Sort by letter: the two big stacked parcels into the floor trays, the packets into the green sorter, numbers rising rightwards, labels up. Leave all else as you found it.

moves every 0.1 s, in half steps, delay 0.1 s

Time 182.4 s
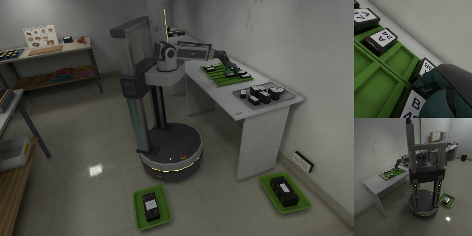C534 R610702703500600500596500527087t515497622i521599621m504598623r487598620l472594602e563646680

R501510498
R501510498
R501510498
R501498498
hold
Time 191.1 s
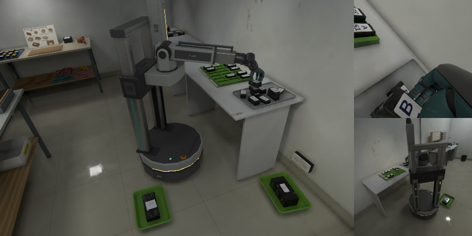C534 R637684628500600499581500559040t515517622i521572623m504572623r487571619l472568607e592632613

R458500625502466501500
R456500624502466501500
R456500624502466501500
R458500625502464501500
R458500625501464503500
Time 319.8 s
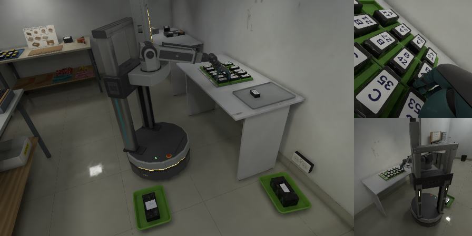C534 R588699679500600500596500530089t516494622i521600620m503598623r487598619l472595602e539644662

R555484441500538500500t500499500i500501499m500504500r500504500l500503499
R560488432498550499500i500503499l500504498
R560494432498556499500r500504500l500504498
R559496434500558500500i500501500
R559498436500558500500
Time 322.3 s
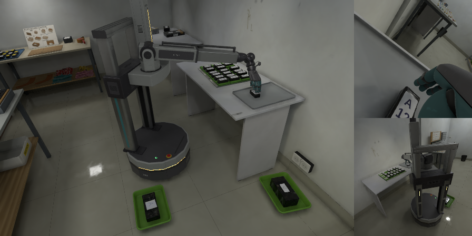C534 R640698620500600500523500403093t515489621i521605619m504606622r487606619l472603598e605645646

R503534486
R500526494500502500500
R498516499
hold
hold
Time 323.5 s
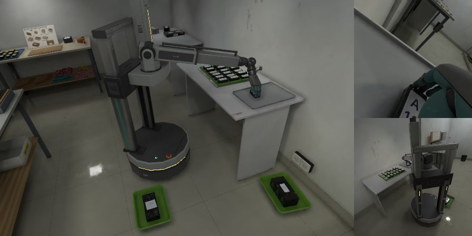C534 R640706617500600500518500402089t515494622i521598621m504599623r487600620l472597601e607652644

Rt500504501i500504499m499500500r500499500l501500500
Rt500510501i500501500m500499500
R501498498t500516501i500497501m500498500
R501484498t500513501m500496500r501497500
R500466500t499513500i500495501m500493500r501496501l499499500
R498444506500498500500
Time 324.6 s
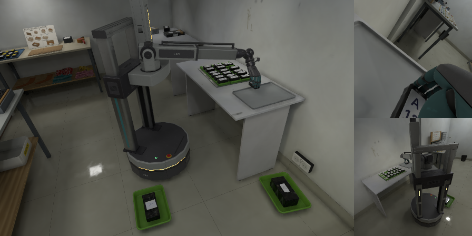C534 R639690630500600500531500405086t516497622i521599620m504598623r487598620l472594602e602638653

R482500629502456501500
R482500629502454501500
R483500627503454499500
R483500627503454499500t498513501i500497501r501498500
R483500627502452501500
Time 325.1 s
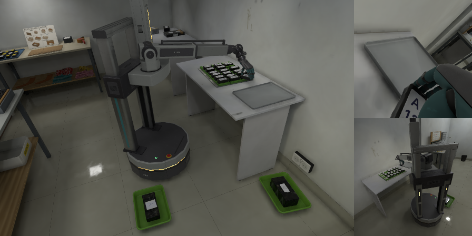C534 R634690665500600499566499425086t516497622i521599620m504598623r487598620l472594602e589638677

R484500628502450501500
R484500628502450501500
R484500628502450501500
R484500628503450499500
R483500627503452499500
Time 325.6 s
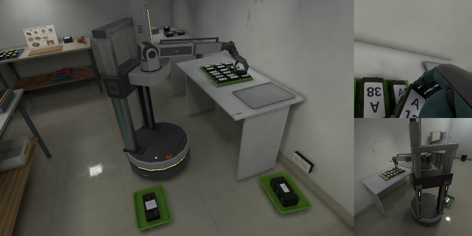C534 R630690700500600499593500462086t515497622i521600620m504598623r487598619l472594602e580637698

R483500627502454501500
R484498628502454501500
R486498629502456501500
R484500628502460501500
R486510618502466501500
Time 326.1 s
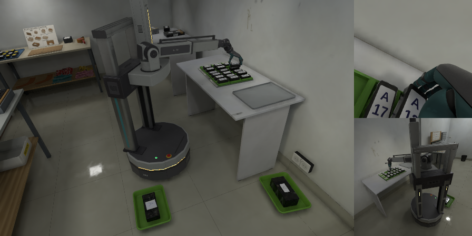C534 R625690735500600499600500504086t515497622i521600620m504598623r487598619l472594602e576637718

R487520602504470501500
R493532563504480501500
R500538525
R502526505502498501500
R502510501
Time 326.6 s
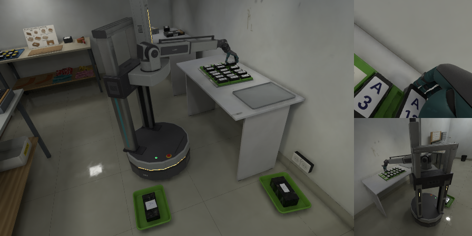C534 R623696757500600500597500526086t515497622i521600620m504598623r487598619l472594602e576643733

hold
hold
hold
R499502496
R498508493t500513501m501494501r500497501
R498510495500502500500
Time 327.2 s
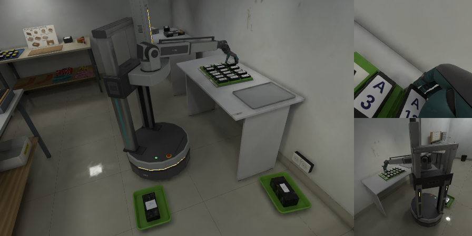C534 R623698758500600500596500526086t515497622i521600620m504598623r487598619l472594602e576644733

R499510497
R501510498
R503510499
R501508498
R501510498
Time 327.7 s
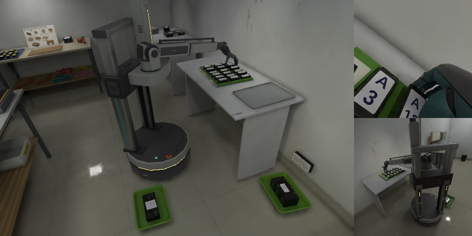C534 R622701757500600500597500526086t515497622i521600620m505598623r487598620l472594602e576647732

R501510498
R501510498
R501510498
R501510498
R501510496
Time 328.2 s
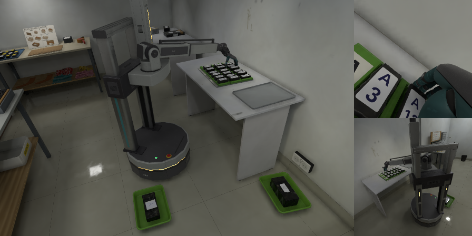C534 R622704757500600500597500526086t515497622i521600620m505598623r487598620l472594602e576650733

R501498498
R501498498
hold
hold
hold
hold
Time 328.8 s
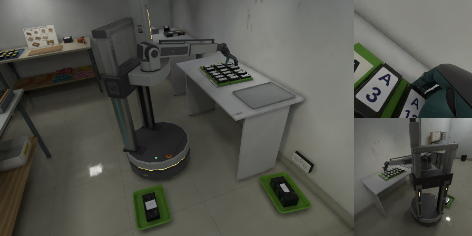C534 R622704757500600500597500526086t515497622i521600620m505598623r487598620l472594602e576650733

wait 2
Rt501509501i499498501m500495501r500499500l501498501
Rt500503500i500499500m500498500l500500501
R501498496t500499500i500500499m500501500r500501500l500501500
R499484496l500502499
R498468495t499499500i500501499m500501500r500501500l500502499
R490452486500498500500l500500499
R482438472499496502500l500499500
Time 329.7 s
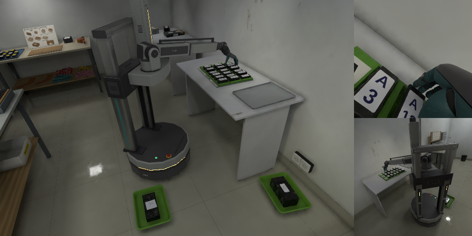C534 R622700757500600500597500526090t515496622i521601620m505600623r487599620l472596602e576647732

R472420460498492506500t500498500i500501500m500502500r500503500l500502499
R462406451495490507500i500502500l500504498
R458400445495488509500i500501500r501502500l500505498
R457398442495486509500r501501500
R457398440495484509500i500499500m499501500
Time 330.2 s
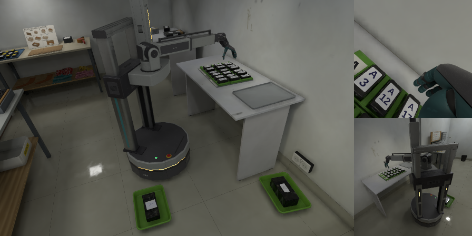C534 R612676745495600497594506534093t515494622i521603619m505601623r487602620l472599600e569627721

R457396440494484511500i500498501
R457398440492484510500
R457398442492484510500
R456398440492486510500
R456398440492486510500
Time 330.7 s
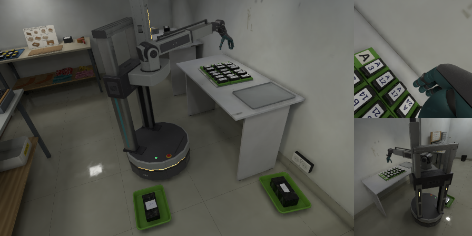C534 R599649729489599490587515547093t515494622i521601620m504602623r488603620l472600599e562602707

R455398442492484510500
R457400442493486508500
R461408444493488508500
R464418451494490506500
R475438462496494505500
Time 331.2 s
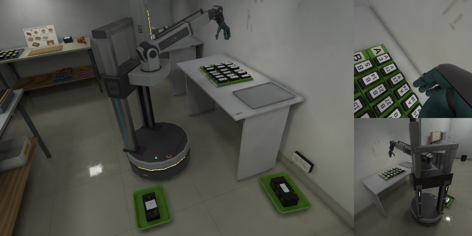C534 R587623714484597482580523556093t515494622i521601620m504602623r488603620l472600599e555578695

R484458473497496503500
R495478485
hold
R501500498499500502500
R501500498
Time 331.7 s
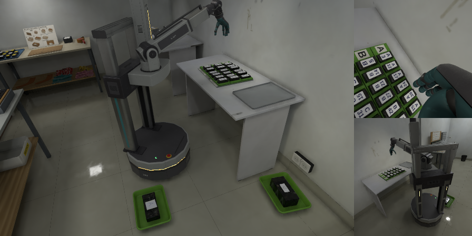C534 R584615710484597480578525557093t515494622i521601620m504602623r488603620l472600599e552570691

hold
hold
hold
hold
hold
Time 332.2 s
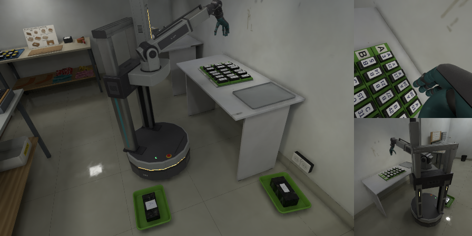C534 R584615710483596480578526557093t515494622i521601620m504602623r488603620l472600599e552569691

hold
hold
hold
hold
hold
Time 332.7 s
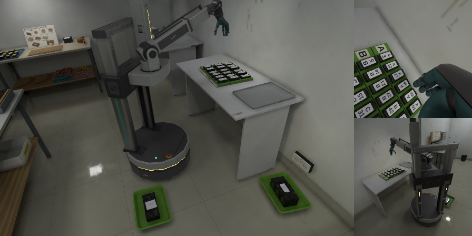C534 R584616710483596480578526557093t515494622i521601620m504602623r488603620l472600599e552570691

done
